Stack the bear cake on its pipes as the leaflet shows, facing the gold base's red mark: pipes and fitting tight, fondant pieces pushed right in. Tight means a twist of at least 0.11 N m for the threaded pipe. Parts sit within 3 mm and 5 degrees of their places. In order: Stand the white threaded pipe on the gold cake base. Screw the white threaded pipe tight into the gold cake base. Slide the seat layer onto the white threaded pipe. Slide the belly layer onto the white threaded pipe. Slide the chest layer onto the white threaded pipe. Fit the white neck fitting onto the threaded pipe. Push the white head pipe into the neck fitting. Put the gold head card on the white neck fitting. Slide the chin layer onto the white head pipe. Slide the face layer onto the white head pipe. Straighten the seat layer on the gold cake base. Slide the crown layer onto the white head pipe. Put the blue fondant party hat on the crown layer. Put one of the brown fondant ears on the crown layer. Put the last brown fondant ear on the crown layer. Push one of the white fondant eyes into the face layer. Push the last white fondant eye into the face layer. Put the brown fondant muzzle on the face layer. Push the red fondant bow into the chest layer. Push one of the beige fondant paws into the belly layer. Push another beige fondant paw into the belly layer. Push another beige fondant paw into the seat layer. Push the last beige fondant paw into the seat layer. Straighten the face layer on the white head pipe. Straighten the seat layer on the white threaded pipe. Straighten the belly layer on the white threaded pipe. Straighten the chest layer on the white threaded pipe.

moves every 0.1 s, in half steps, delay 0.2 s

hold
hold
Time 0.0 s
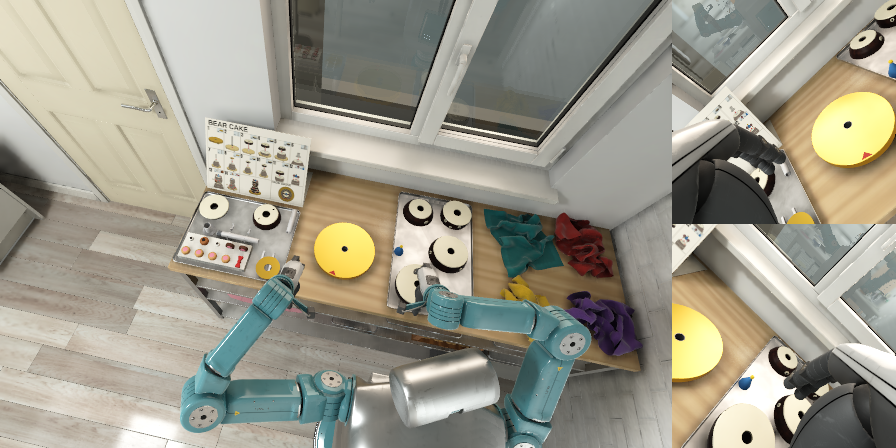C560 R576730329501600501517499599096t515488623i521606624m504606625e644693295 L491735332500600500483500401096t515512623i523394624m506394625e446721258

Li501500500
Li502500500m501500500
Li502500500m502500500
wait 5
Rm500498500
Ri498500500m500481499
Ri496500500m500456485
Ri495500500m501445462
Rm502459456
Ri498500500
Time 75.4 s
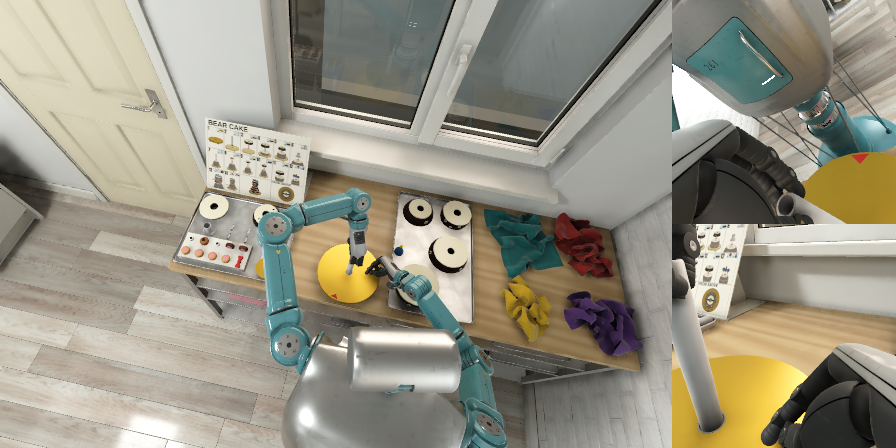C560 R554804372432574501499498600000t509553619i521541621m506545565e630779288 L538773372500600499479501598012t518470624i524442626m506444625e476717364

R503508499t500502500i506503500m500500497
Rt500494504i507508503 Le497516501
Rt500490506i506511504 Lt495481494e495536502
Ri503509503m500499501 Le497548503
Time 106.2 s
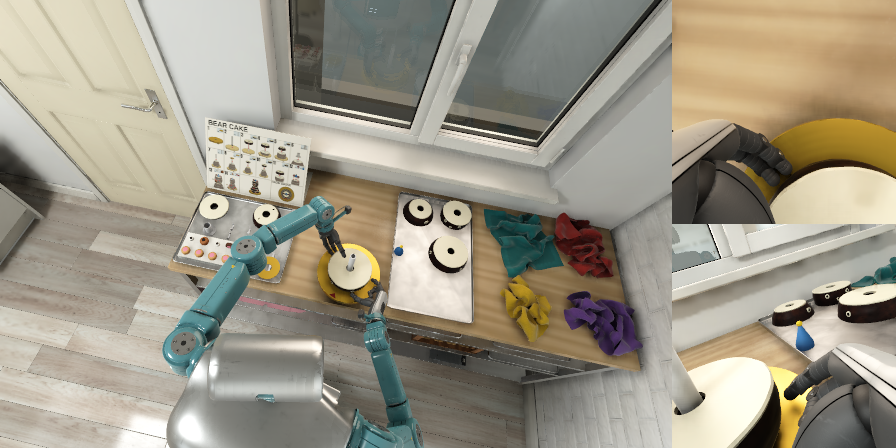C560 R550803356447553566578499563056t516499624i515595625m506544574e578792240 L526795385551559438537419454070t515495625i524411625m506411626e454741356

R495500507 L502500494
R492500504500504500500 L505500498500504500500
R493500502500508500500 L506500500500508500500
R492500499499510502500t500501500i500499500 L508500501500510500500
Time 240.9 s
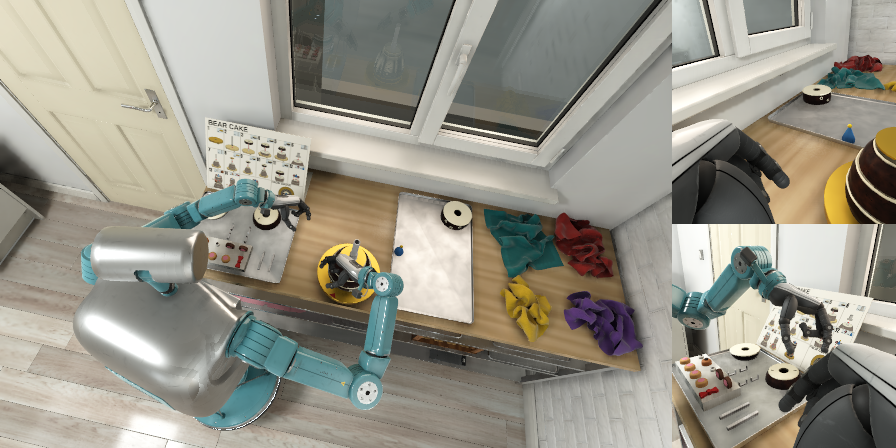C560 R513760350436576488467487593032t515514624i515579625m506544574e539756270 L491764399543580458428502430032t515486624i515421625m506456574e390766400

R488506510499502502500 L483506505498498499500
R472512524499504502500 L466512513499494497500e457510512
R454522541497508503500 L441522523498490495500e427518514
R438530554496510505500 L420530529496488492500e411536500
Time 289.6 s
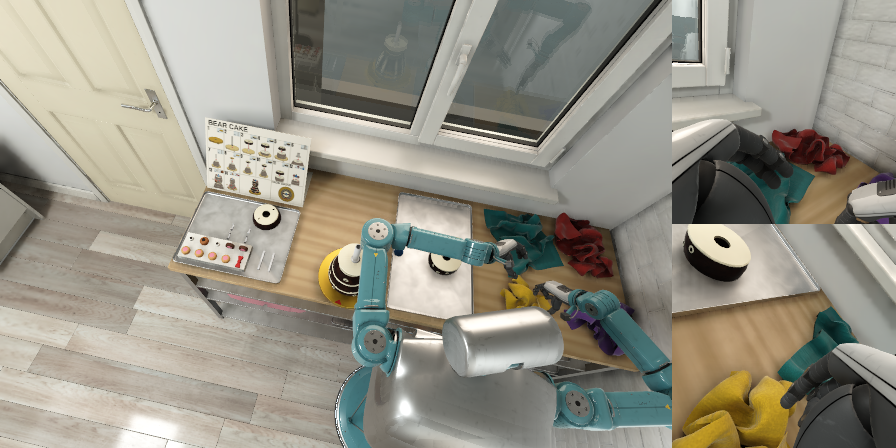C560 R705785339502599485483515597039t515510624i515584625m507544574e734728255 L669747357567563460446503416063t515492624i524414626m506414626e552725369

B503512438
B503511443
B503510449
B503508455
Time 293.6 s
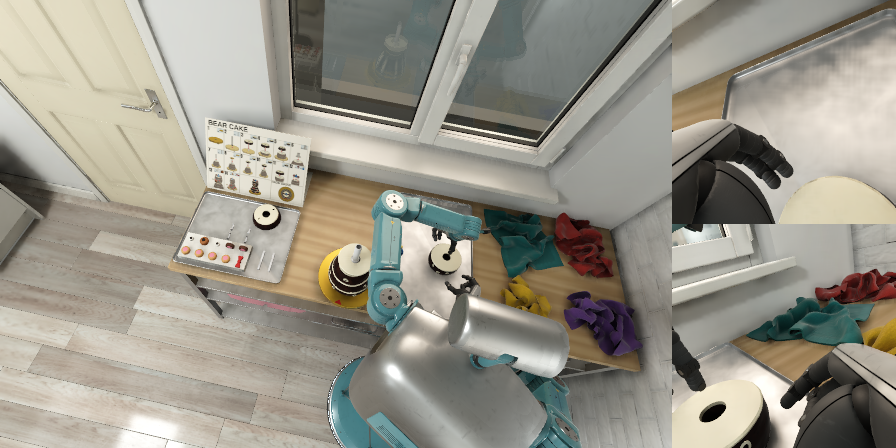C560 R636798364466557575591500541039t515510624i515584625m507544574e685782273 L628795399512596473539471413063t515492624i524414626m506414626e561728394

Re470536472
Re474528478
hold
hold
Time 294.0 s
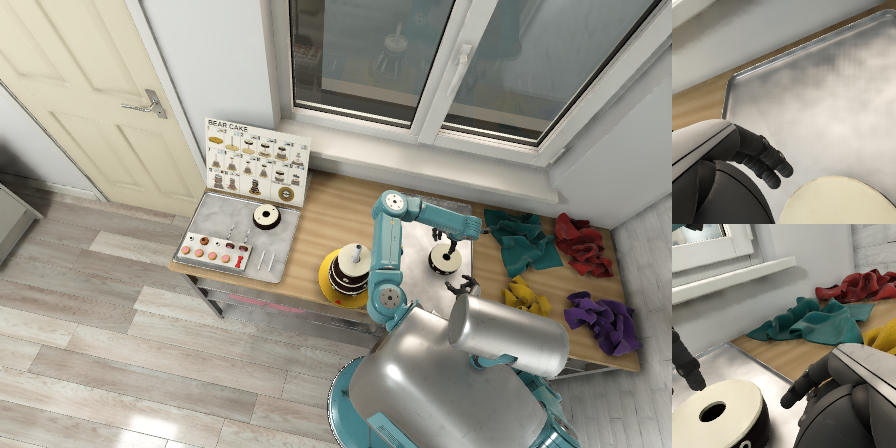C560 R636798364466557575591500541039t515510624i515584625m507544574e680788269 L628795398512596473539471413063t515492624i524414626m506414626e561728394

hold
R502502511
R504502525
R504500542500502500500
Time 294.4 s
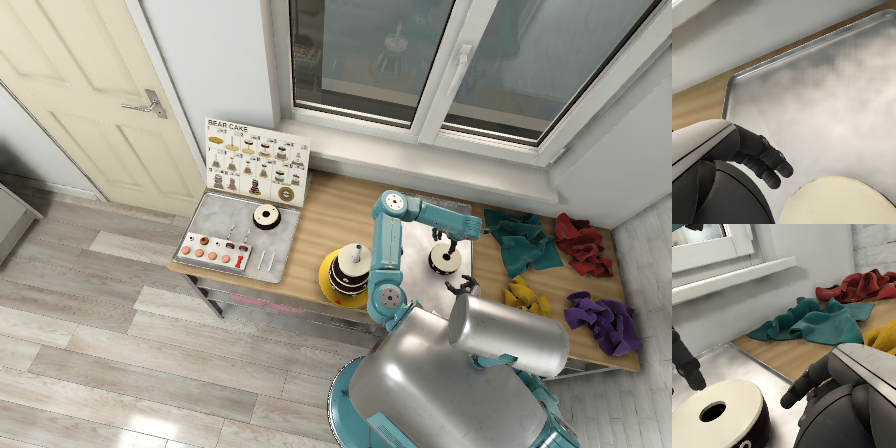C560 R636798364466557575591500541039t515510624i515584625m507544574e680788268 L628795398512596473539471413063t515492624i524414626m506414626e561728394

R505498551
R505498544500502500500
R506498532
R503500516
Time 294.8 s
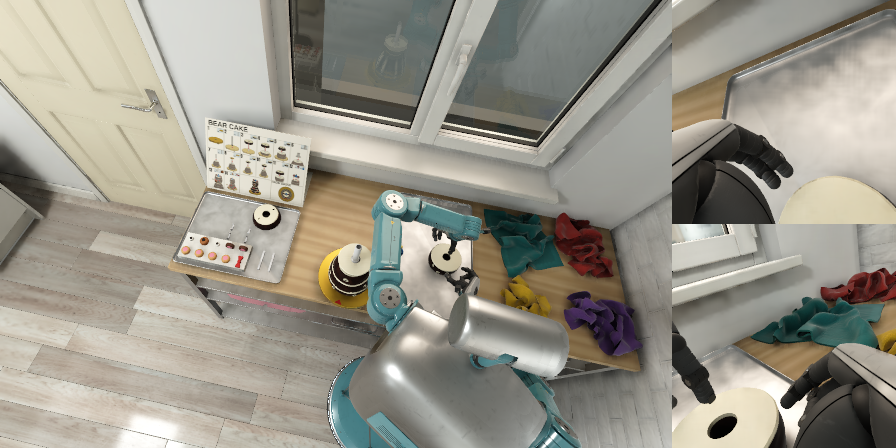C560 R637798374467557575592500540039t515510624i515584625m507544574e677787275 L628795399512596473539471413063t515492624i524414626m506414626e561728394

hold
hold
hold
L502508501
L503518499500502500500
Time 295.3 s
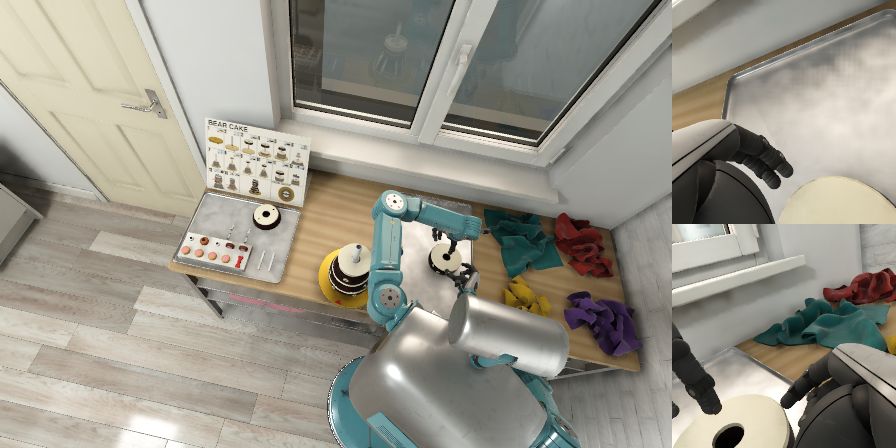C560 R638798377467557575592500540039t515510624i515584625m507544574e676786276 L628795398512596473539471413063t515492624i524414626m506414626e561728394

L503530499
L502538501
L502544501
L500542500t500497500i500501500m500503500e507514498
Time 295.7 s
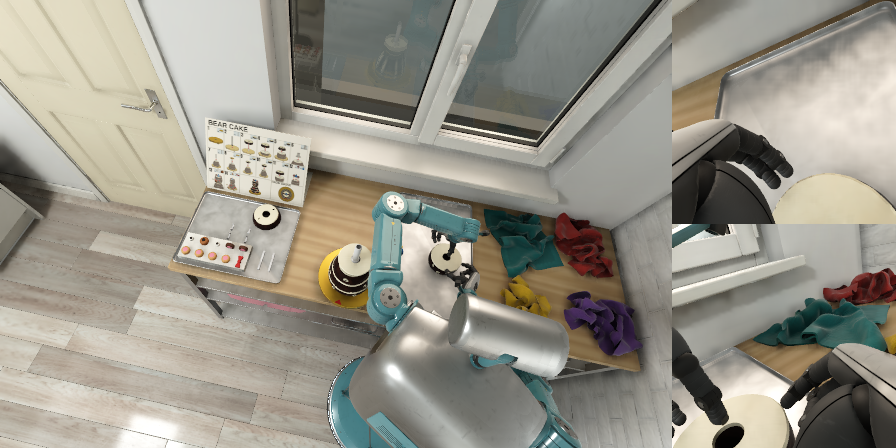C560 R638798376467557575592500540039t515510624i515584625m507544574e676786276 L629800398511596473538471412063t515492624i524414626m506414626e561730394

L500532500498500499500t500491500i500507500m500509500
L499518502496500499500t500488500i500510500m500512500
L499508502493500495500t500489500i500511500m500512500
L497502501491500495500t500490500i500512500m500502500
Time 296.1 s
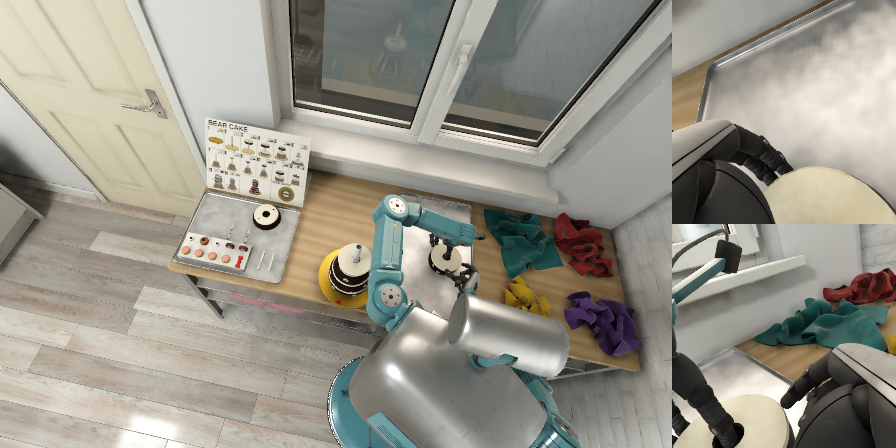C560 R638798376467557575592500540039t515510624i515584625m507544574e676786276 L629807398512595472538470413053t515487624i524418626m506420626e563733394

L499500502491500497500t500500499i500501500m500502499
L499500504491500497500t500494499i500501499m500503498
L499500504492500497500t501489498i499503498m500506498
L499500504495500496500t501487499i499505499
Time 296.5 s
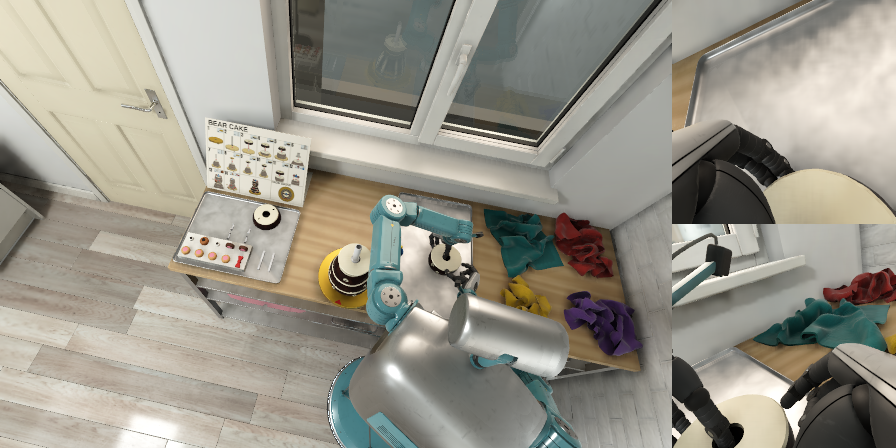C560 R638798376467557575592500540039t515510624i515584625m507544574e676786276 L629808399514593467537464415046t515485624i524424626m506423626e561734394

L499498502493500495500t501487498i499506499m500507499
L499498504487500495500
L495498507479500493500
L495496509474500489500
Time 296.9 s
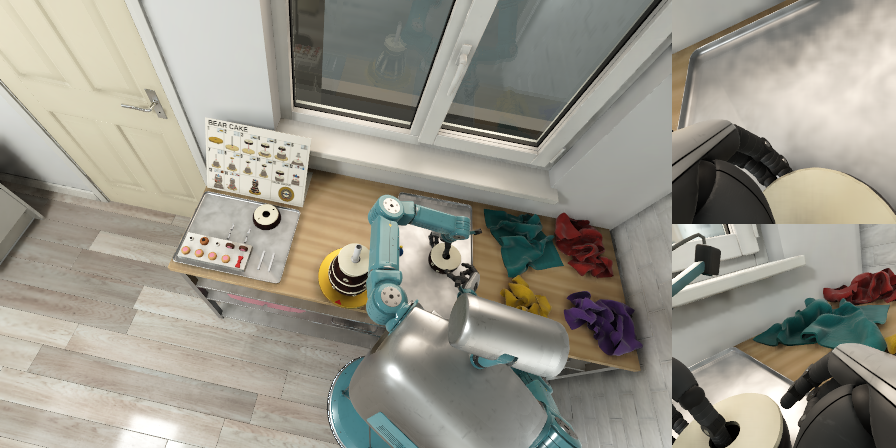C560 R638798376467557575592500540039t515510624i515584625m507544574e676786276 L629808399517590460536457417043t515482624i523424625m506424625e559735394

L494496511471500487500
L496496511471500485500
L496498511471500485500
L497498509471500487500
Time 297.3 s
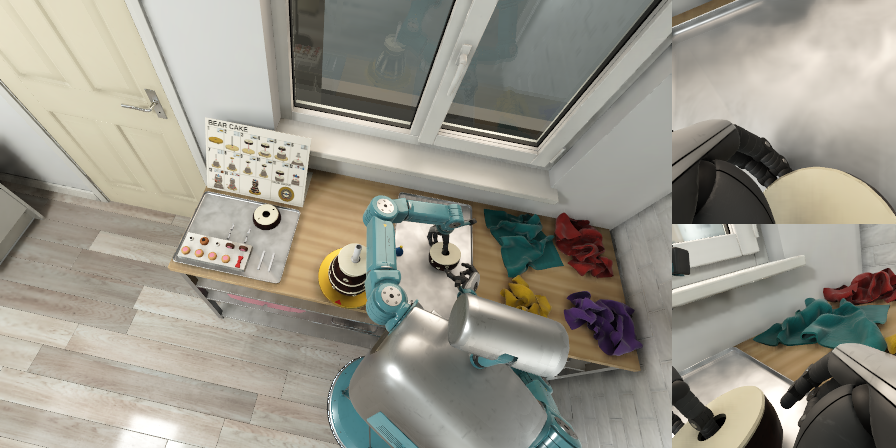C560 R638798376467557575592500540039t515510624i515584625m507544574e676786276 L628807400523580445532440426041t516481624i523425625m506425625e555736394

L495498509471500487500
L497498509472500488500
L496500511472500488500t500492499
L497502509472500488500
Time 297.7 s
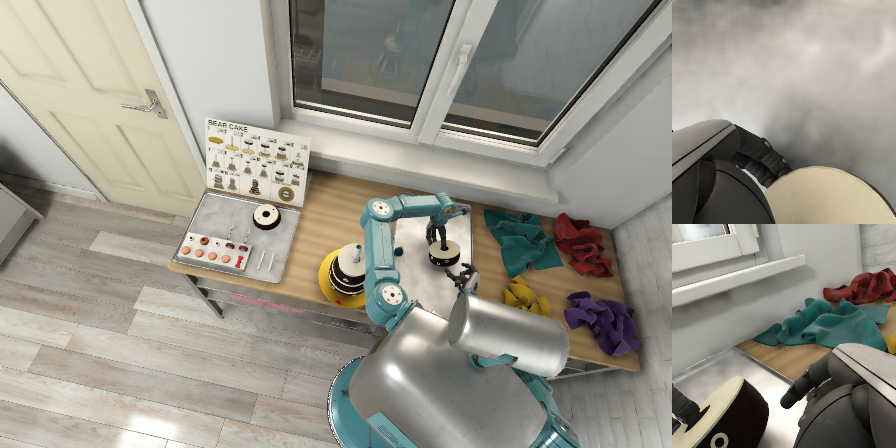C560 R638798376467557575592500540039t515510624i515584625m507544574e676786276 L627806402530564430526423441040t516480624i523425625m506425625e553739393

L495504507476500489500
L497504503482500491500
L498504499489500496500
hold
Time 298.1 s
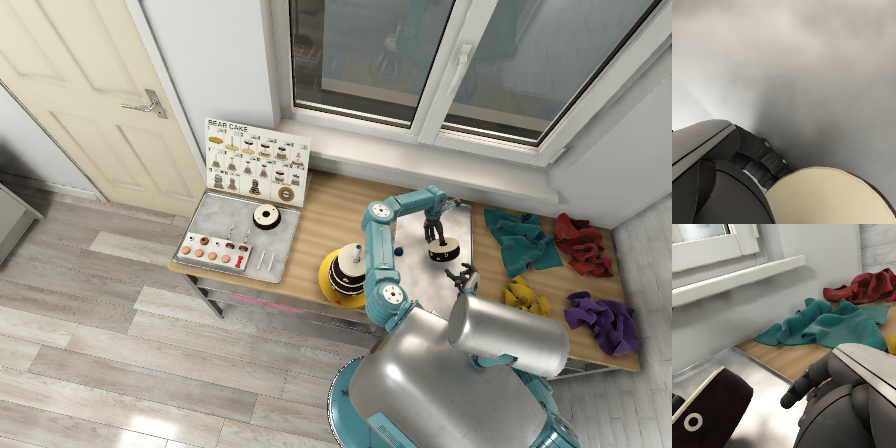C560 R638798376467557575592500540039t515510624i515584625m507544574e676786276 L627805404535548420519412456039t516480624i523426625m506427625e554743393

hold
hold
R499498504499500497500
R496496511495500496500
R493496521491500495500e493482531
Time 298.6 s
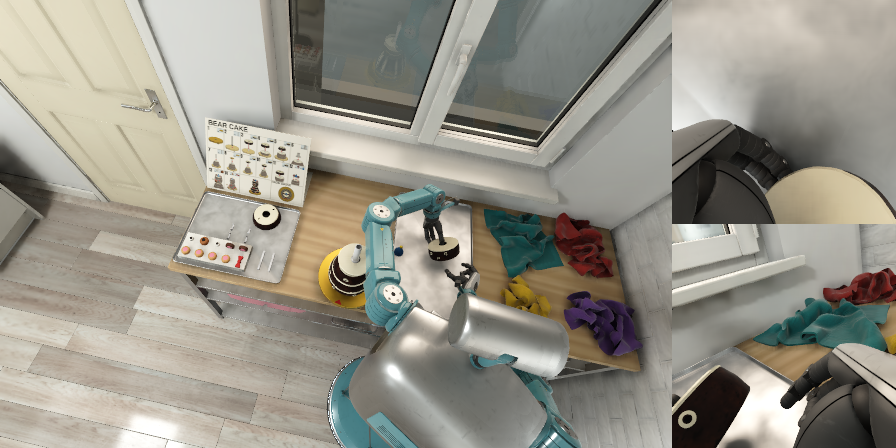C560 R638798376468557575592500540039t515510624i515584625m507544574e676786276 L627805404536545418518411458039t516480624i523426625m506427625e554744393

R492498529489500494500
R488510534491498495500 Lt499492499m500503499
R484524539
R483534541500500500500e483484530
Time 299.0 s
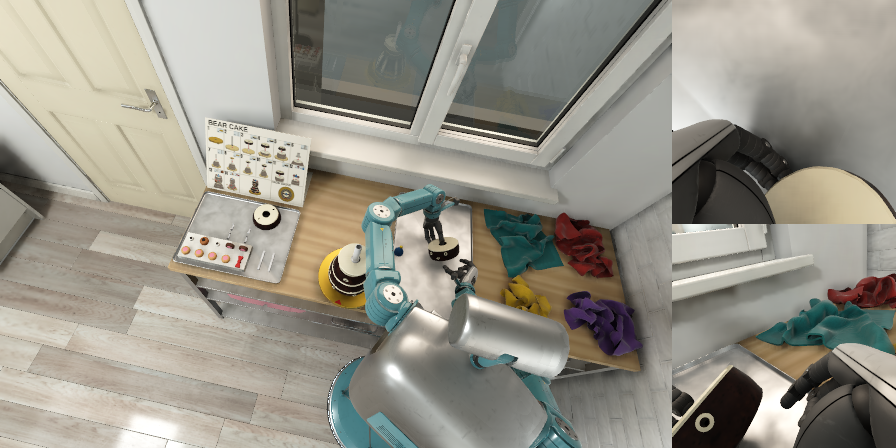C560 R636798381470563571592499540039t515510624i515584625m507544574e674783281 L627805404536545418518411458038t516480624i523426625m506427625e554744393

R484536539504500501500e494474536
R489528532e496474530
R491520524502500501500e491484520 L501502498
R495508515502500501500 L501498498
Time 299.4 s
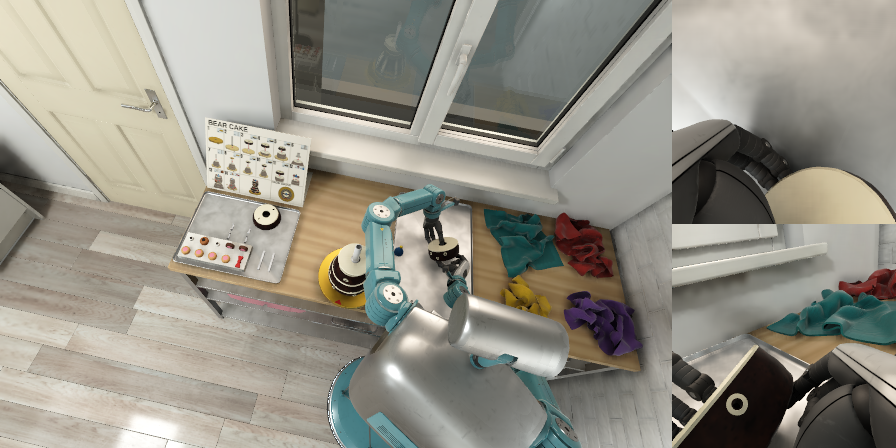C560 R633805390470563572591498540039t515510624i515584625m507544574e671780288 L627805404536545418518411458038t516480624i523426625m506428625e554744393

R495498509501500503500 L501496498t499494499i500502500m500502500
R499488504 L501490498t500498500i500501500m500501500
R499482502502500501500 L501482498t500501500i500499500m500501500
R499476502t500499500e508488507 L501474498499500497500t501502500m500500499e492484504
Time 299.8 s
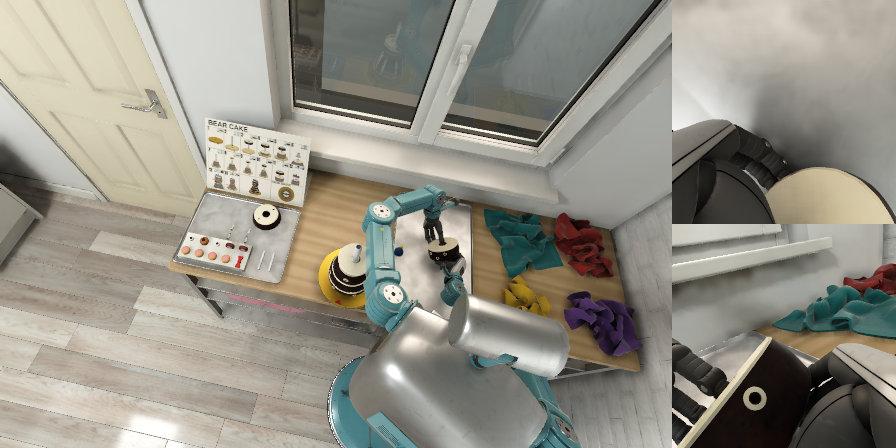C560 R631806393469562572591499540039t515510624i515584625m507544574e669778291 L627805403535545418518411459038t515479624i523426625m506426625e555744393

R499472502e513480511 L501470498t500503500i500498500m500499500
R500470500i500501501e516476514 L500468500499500497500t500503500i500498500m500498500
R500472500e513480511 L500468500t500507500i500495500m500495500
R500474500504500501500e509488505 L500470500502498501500t500507500i500493500m500494499
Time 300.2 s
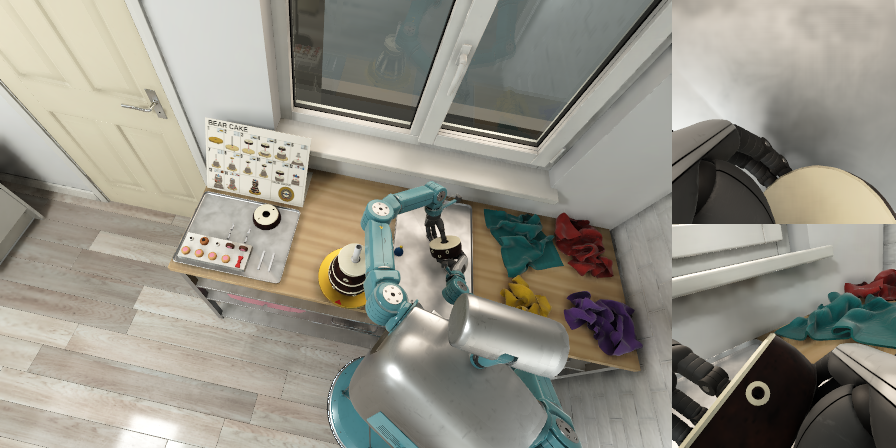C560 R631801393469561573591499540040t515509624i515584625m507544574e670776293 L627799403536544418517410459043t515481624i523423625m506424625e553741393

R500474500508500503500t500501500 L501470498508498503500i500493500m500494499
R500478500514500507500t501506500i501495500m500500499 L501466496515500505500i500495500
R497480501522500510500t501510499i501490499m500500497 L501464496522500510500m500499500
R499484502528500512500t501511499i501489499 L503464497527500514500m500501500
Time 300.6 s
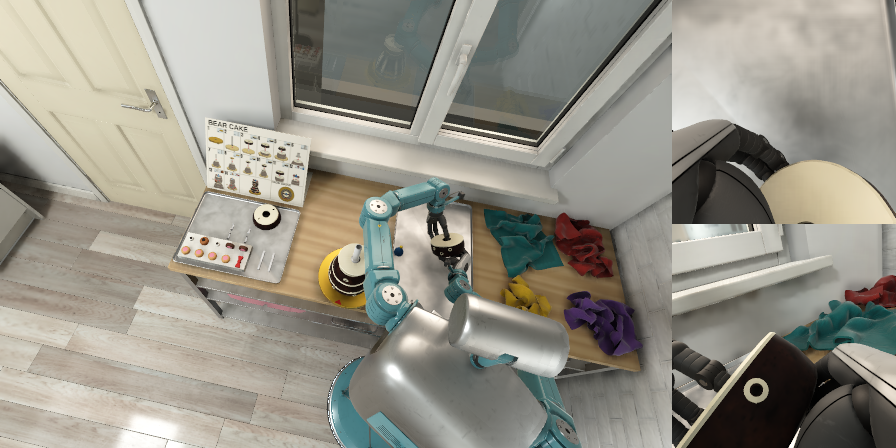C560 R631795393468558575591498540040t514509624i515585626m507544574e673773294 L627793403536548420518412456058t515488624i524415625m506415625e551738394

R499484502529500513500t501506499i500494499m500500497 L503464497529502515500i500501500m500502500
R499484502529502515500t501500500i500501500m500500497e502518484 L504464495529502513500i500502500m500503500
R499482502529502515500t501496501i500504501m500500497 L503464492528500512500i500503500m500504500
R499484502528500512500t501495501i500505501m500500497e490524481 L503466492525500513500
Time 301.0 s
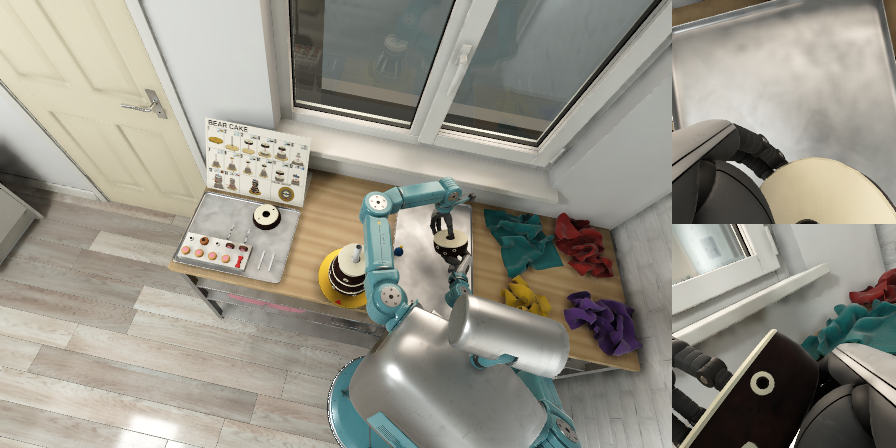C560 R631791394463539585592499540025t514520623i516574625m507544571e673777290 L627786403530566431526425439060t515489624i524413625m506414625e550731394

R499482502526500511500t501495501i500504500 L505464493526500511500i500503500m500504500
R502472501524500511500t501496500 L506456494522500510500
R506456502520498509500i500502500m500500501e498510489 L508442494518496509500e520460499
R513434505513492507500t501498500i500502500m500500502e502510484 L516426497511492506500m501503500
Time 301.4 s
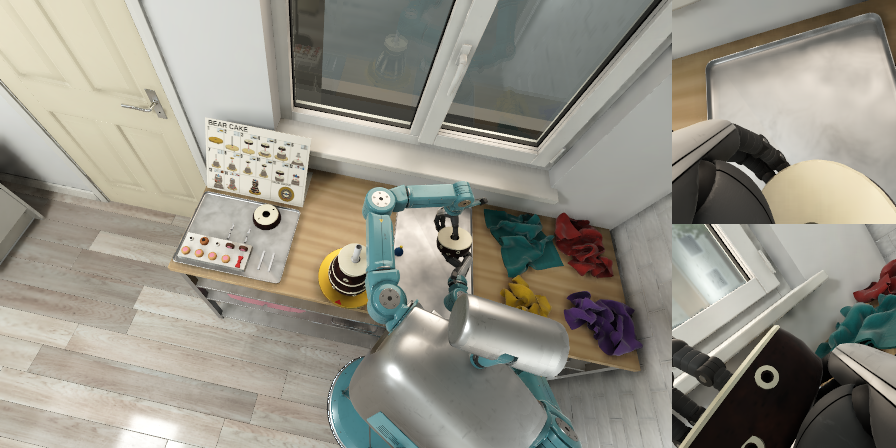C560 R631786394461518590592500540032t514514624i515580626m507544567e672781286 L628779402524581446532441426057t515489624i524416625m506417625e552725394

R522416504508490503500t501498500m500500503e507508486 L520412497505490504500
R529408502504488501500 L524408498501488503500m500502501
R533408503502484501500i500501500m500500502 L528410499500484500500i500501500
R538414505502482501500 L532420499500482500500
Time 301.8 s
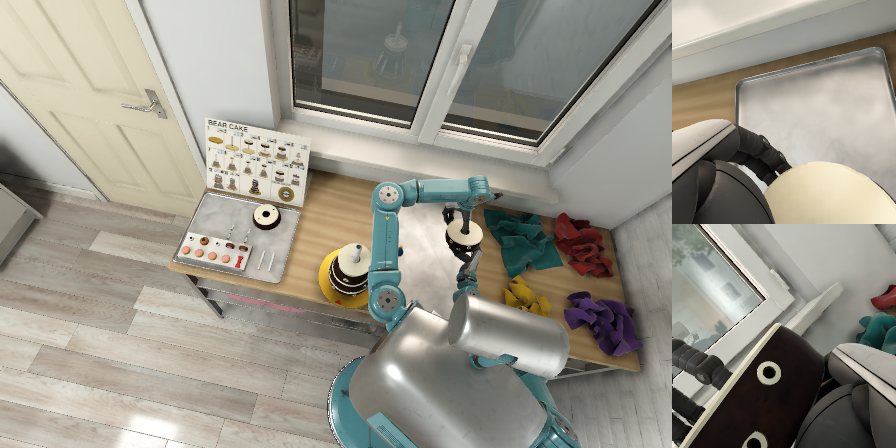C560 R634771395456508589590500545036t514512624i515582625m507544570e672783283 L631762402524586454539448424056t515489624i524417625m507419625e556716393

R538428505502482501500e564446504 L533432497502482501500
R535450504502484501500 L527454497502486501500m500500499
R527468501502488501500m500500501e527480497 L520474499500490500500e523474489
R515484501500492500500e522484497 L511490500500494500500
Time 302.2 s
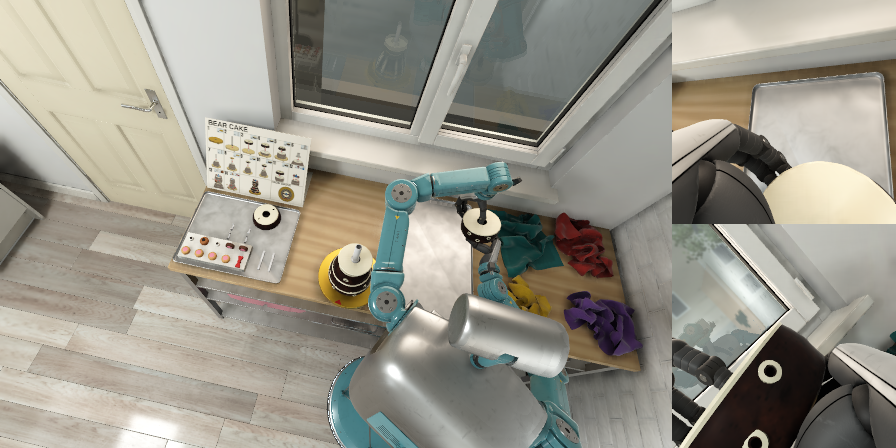C560 R642754395445507583583500556037t514512624i515583625m507544571e684774285 L638746402529586458549449429056t515489624i524417625m506419626e565708391

Re515484501 Lm500499500
R502498501 Lm500499500
hold
hold
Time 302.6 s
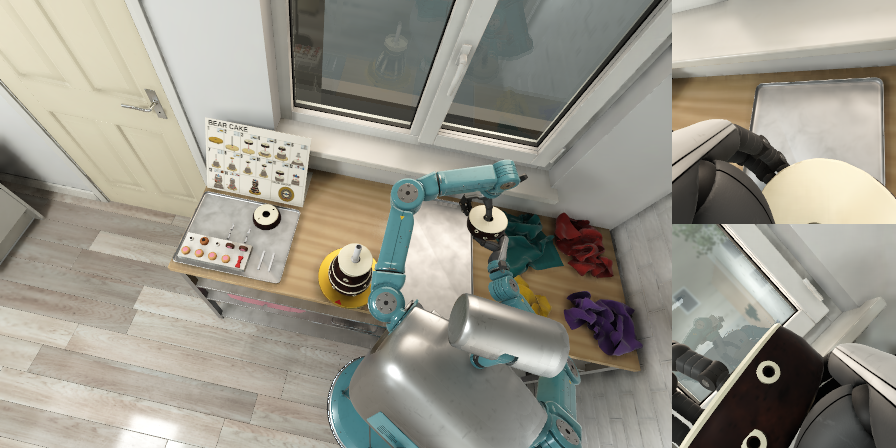C560 R644751396440507580580500560037t514511624i515583625m507544572e690770284 L640744402530586459551449431056t515489624i524417625m506419625e568705389

hold
R498494499e482516498 L498494499
R496480499e445538489 L498480499e506510502
R496464499e416536485 L498462499e511510500
R498452499501500498500e409516487 L499450497e515500495
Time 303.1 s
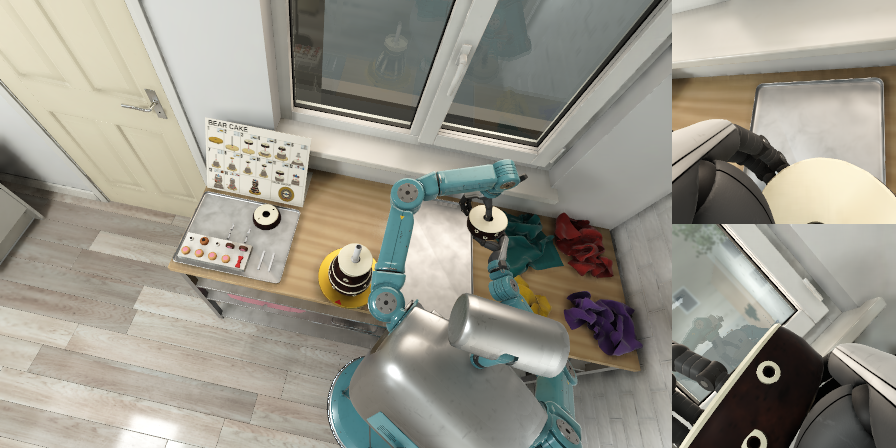C560 R644751396440507580580500560037t514511624i515583625m507544572e688771284 L640743402530586459551449431056t515489624i524417625m506418625e568705389

R499444497e411498494 L499444497e516488491
R499450497e425486495 L501452498e512476490
R500458500e436478496 L502460501e506466489
R499464502e439474497 L502464501e504464489
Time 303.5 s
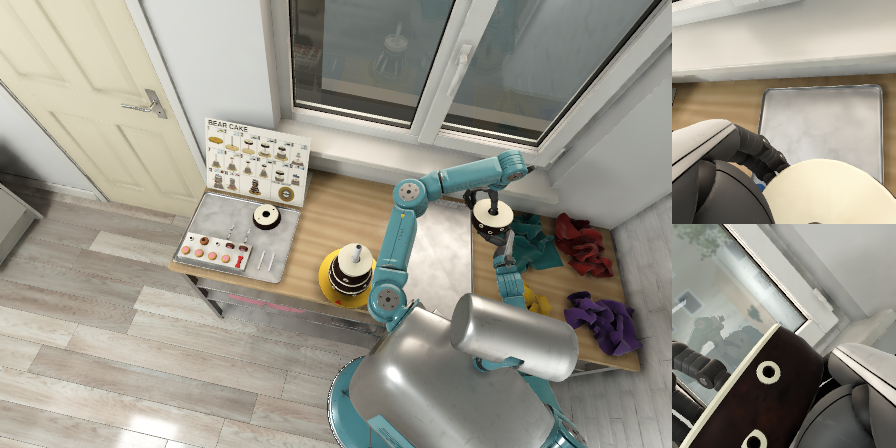C560 R644739395440507580580499560037t514511624i515583625m507544572e667774281 L639731402530586459551449431056t515489624i524417625m506418625e572703388

R499468502e437472497 L502468501e501464490
R499478502e436472494 L502478501e499470491
R500492500499500502500e448486496 L502492501i500501500
Re472500501
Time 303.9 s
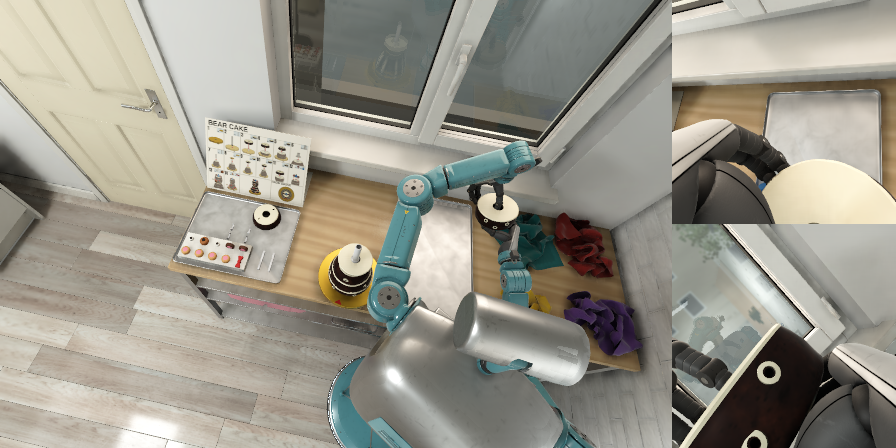C560 R644732396441507580580499559037t514511624i515583625m507544572e657770280 L640724402530586459551449431056t515489624i524417625m506418625e572697386

hold
hold
Li500502500
L498498499i500502501
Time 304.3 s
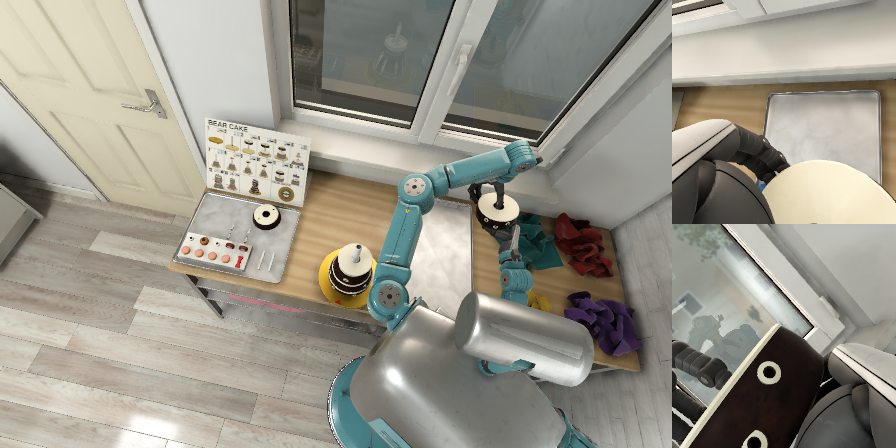C560 R644732396441507580580500559037t514511624i515583625m507544572e650768280 L640724402530586459551449431056t515489624i524417625m506418625e572695386

Re519496500
Re535494498
hold
Re515496499
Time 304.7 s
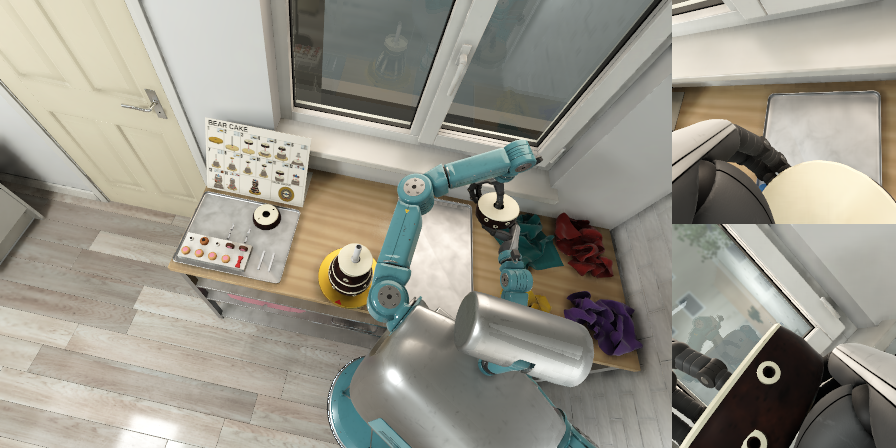C560 R644732396441507580580500559037t514511624i515583625m507544572e652768280 L640724402530586459551449431056t515489624i524418626m506418625e572695386

Li500501499
hold
hold
hold
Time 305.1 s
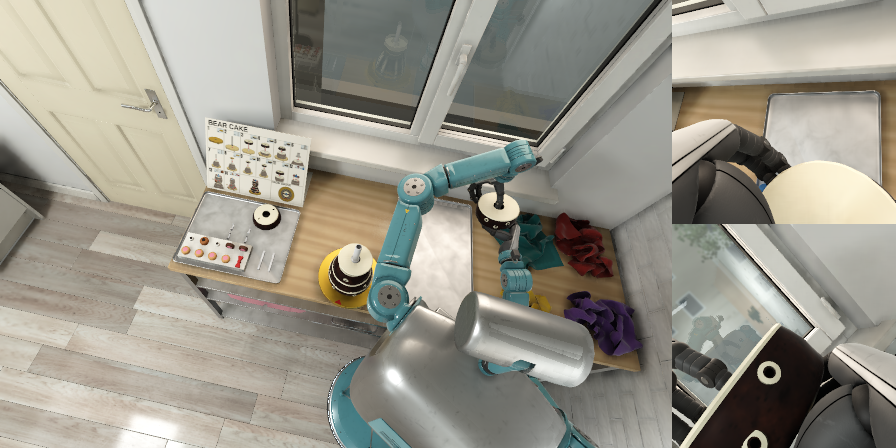C560 R644732395441507580580500559037t514511624i515583625m507544572e656767280 L640724402530586459551449431056t515489624i524418626m506418625e572695386

B498502500
B494505498
B488510496
B482516494
B476521492
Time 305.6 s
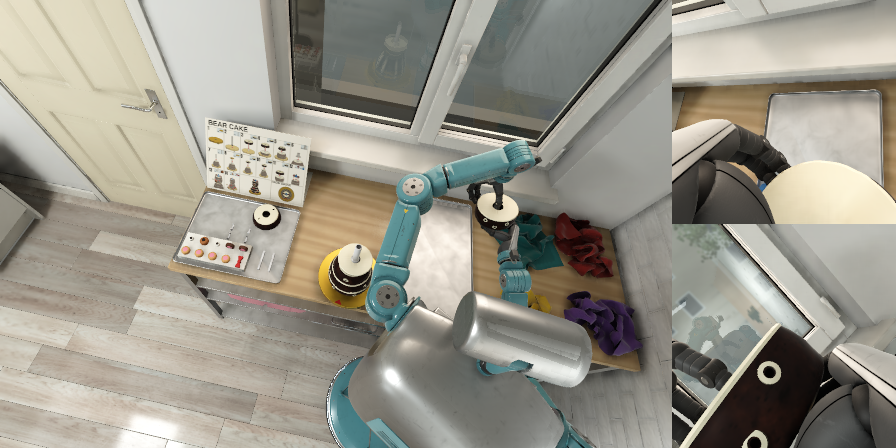C560 R643732395441506580581500559037t514511624i515583625m507544572e654767279 L638724402530586459551449431056t515489624i524418625m506418625e571695385

B471525490
B467529489
B463533488
B459536486
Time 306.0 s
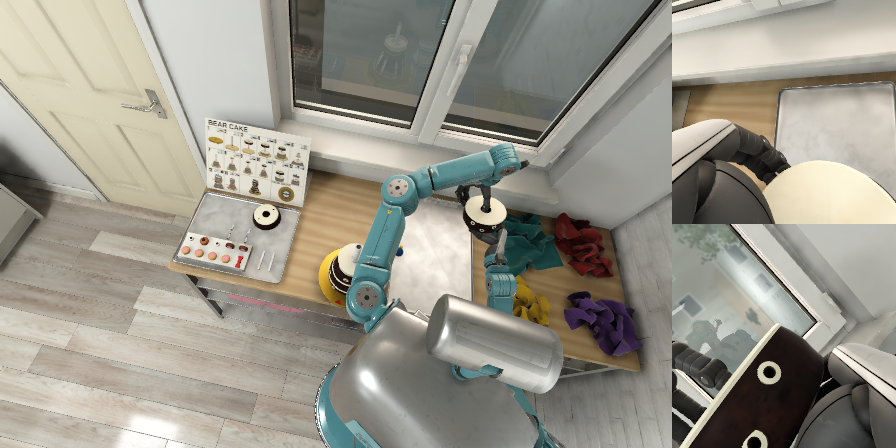C560 R631732391443506582582500557037t514511624i515583625m507544572e641767276 L627724398529586458549449429056t515489624i524418625m506418625e561695384

R497498501 B456539485
B453542484
B451544483
B450545483
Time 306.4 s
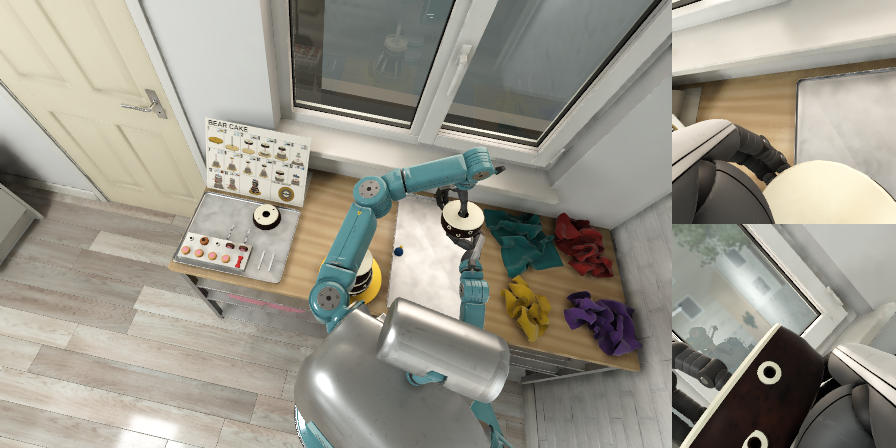C560 R612732386447506584585500553037t514511624i515583625m507544572e618767270 L608724393527586457546449427056t515489624i524418625m506418625e542695382

Li500500501 B449546483
B448546483
B449545483
Li500501500 B450544483
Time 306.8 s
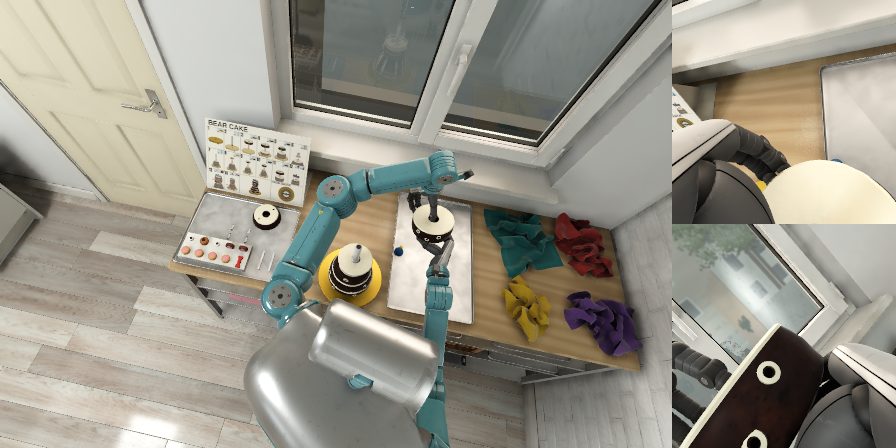C560 R588732381451507587587500549037t514511624i515583625m507544572e588767265 L584724388525586455542449425056t515489624i524417626m506418625e518695380

B452543483
Li500501499 B454541484
B457539485
B460536487
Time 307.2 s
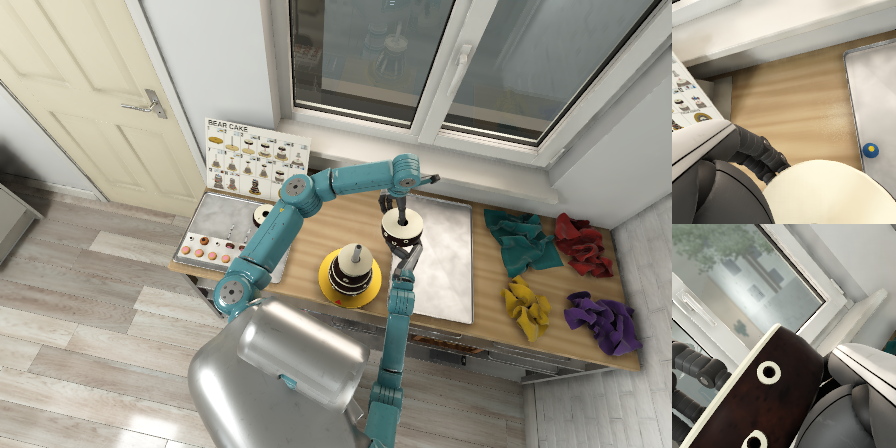C560 R561732377457507590590500543037t514511624i515583625m507544572e551767261 L558724384522586454537449422056t515489624i524418626m506418625e489695380

B464532488
Li500501500 B468528489
B473524491
B478519493
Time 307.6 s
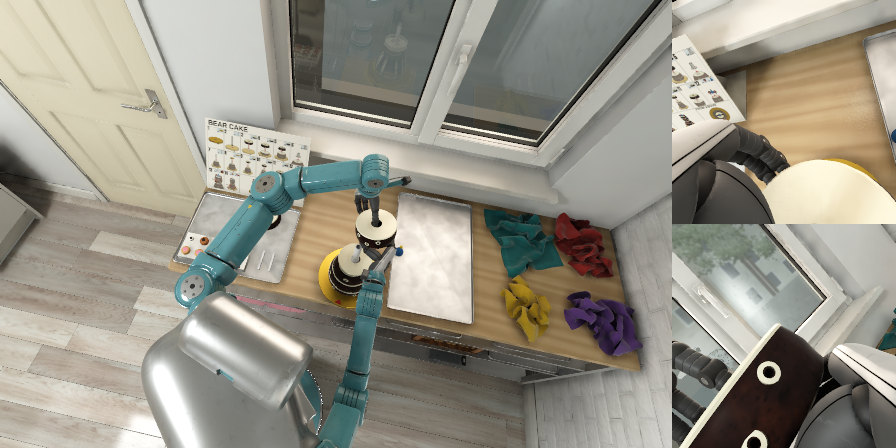C560 R545732375460507591592500540037t514511624i515583625m507544572e533767260 L542724382521586453534449421056t515489624i524418625m506418625e475695381

B483514494
B488510496
B494505498
hold
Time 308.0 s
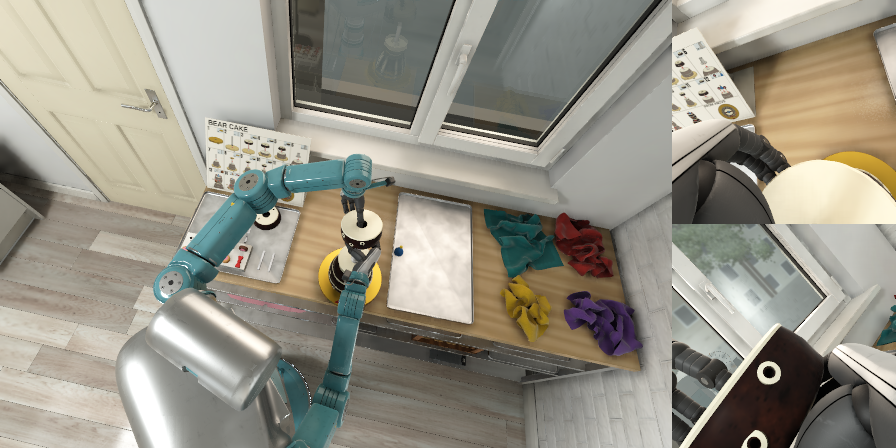C560 R536732374462507592592500538037t514511624i515583625m507544572e520767259 L533724382520586453533449420056t515489624i524418625m506418625e464695382

hold
hold
hold
R498500499 L498500499
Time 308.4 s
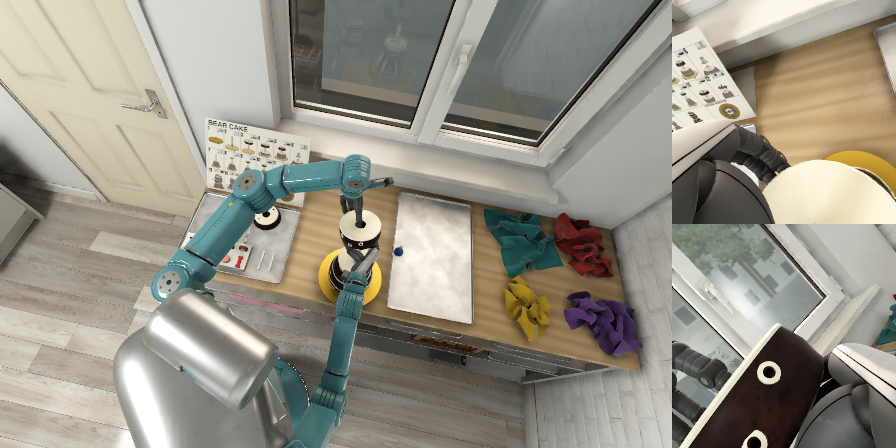C560 R535732374462507592592500538037t514511624i515583625m507544572e518767259 L533724381519586453533449420056t515489624i524418625m506418625e463695382

R502508501 L500508500
R504516501e512502490 L502518501e494502504
R502530501e521502482 L502532501500498500500e489502507
R502540501499498497500e520502480 L502540501e488504509
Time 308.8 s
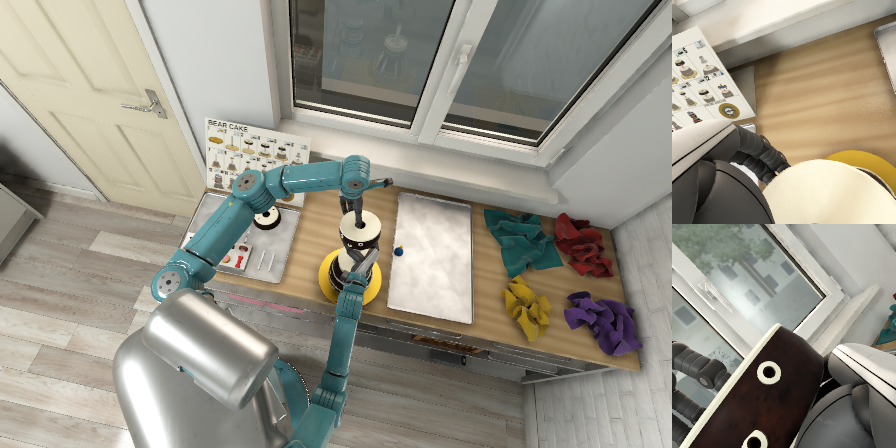C560 R535733374462507592592500538037t514511624i515583625m507544572e518767259 L532725381519586453533449420056t515489624i524418625m506418625e463695382

R502536501e514504484 L502536501e489504507
R500524500e510502489 L500526500e492502506
R500516500e505502493 L500512500
Re499502496
